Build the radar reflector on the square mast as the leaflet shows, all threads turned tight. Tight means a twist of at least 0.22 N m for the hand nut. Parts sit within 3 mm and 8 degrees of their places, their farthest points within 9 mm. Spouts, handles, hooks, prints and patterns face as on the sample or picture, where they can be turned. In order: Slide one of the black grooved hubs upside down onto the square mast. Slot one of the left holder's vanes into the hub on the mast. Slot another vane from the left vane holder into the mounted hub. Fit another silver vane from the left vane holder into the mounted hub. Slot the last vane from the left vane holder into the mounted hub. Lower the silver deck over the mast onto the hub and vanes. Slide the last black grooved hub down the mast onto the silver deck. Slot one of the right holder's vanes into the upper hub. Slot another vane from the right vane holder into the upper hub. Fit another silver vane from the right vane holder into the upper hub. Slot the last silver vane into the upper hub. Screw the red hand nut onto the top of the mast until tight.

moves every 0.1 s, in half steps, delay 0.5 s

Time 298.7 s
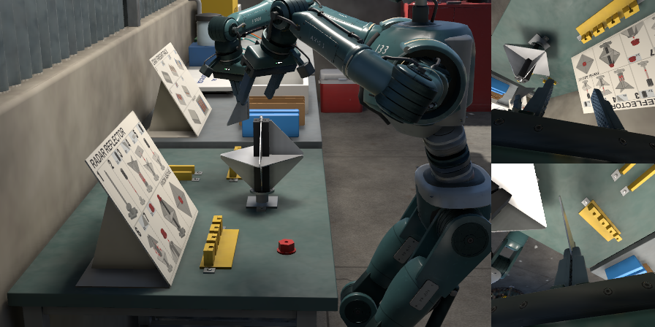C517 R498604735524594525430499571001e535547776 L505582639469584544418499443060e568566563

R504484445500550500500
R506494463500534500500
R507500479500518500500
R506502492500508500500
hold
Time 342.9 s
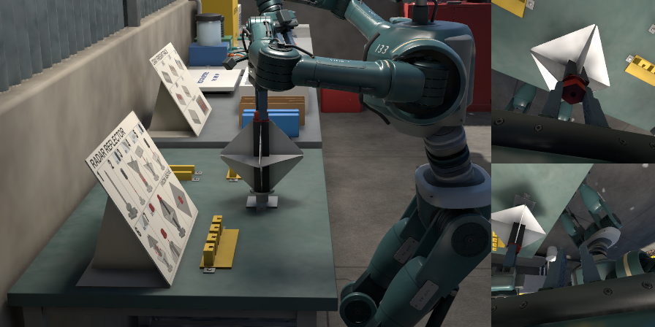C517 R532580760535584458576501565022e577549819 L510608706500600500493500600030e516565632

L499500499499502501520
hold
hold
hold
hold
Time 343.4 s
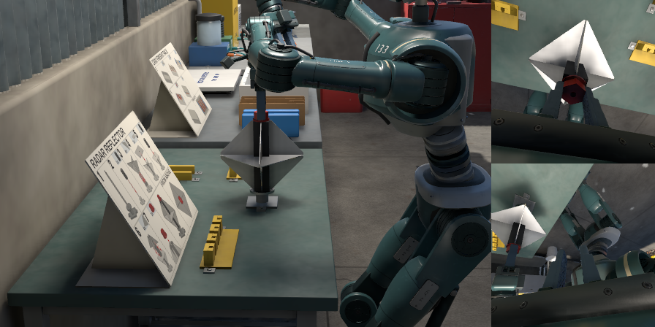C517 R532580760535584458576501565022e577549819 L510608706501600500507500600030e516566632

L500490500
L500476500
L500464497
L500460492
L496456470e509468472
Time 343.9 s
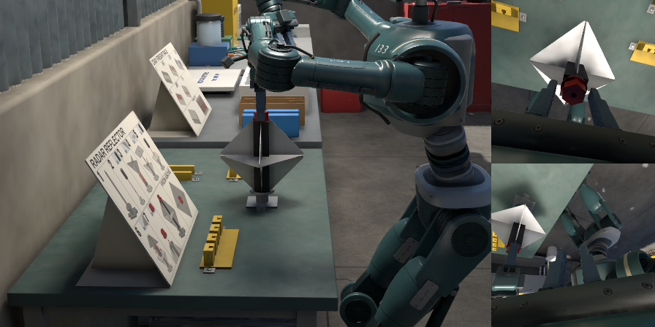C517 R532580760535584458576501565022e577549819 L510608705500600499508501600050e516565632

L493454448e516452448
L493452425e520458429
L492450409e526466418
L492452407e531466418
L490456411e533472425
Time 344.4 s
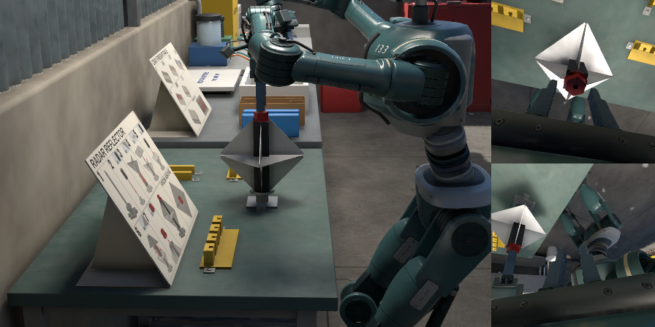C517 R532580760535584458576501565022e577549819 L510600703500600499508501600050e517560630

L493466425e531476438
L494474441e530478451
L496480459e524482465
L497488475e513492482
L499494487e506498492
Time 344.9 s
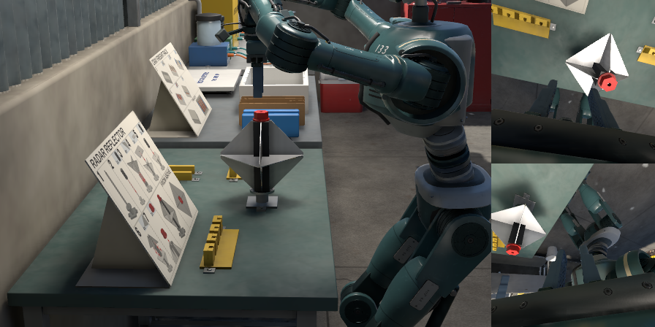C517 R532580760535584458576501565022e577549819 L508587681500600499508501600050e524551610

hold
hold
hold
hold
hold
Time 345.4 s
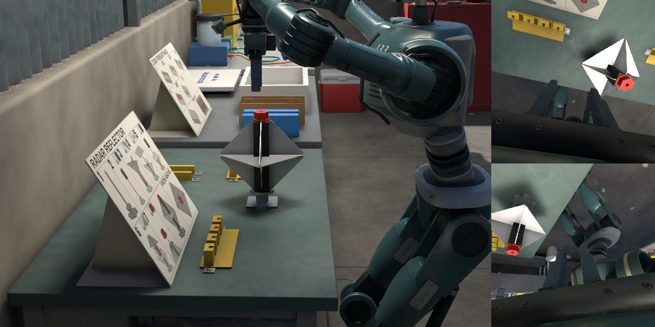C517 R532580760535584458576501565022e577549819 L507583671500600499508501600050e529548602

hold
hold
hold
hold
hold
